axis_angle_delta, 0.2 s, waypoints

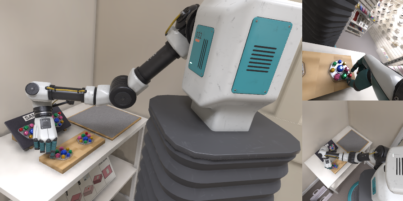R 448 -268 41, 0 0 -100, -27 96 0, 12, tips 15 28 124, 15 66 125, 6 44 73, -10 40 66, -22 39 59. Base. Camera 316 467 591, -27 -88 -38, -96 23 15

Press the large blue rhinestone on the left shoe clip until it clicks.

position: 0.0 0.0 0.9; gripper: 1.1; thumb: 0.0 0.0 0.0; index: 0.0 0.0 0.0; middle: 0.0 0.0 0.1; ring: 0.0 0.0 0.0; little: 0.0 0.0 0.0
base: 0.0 0.0 0.0
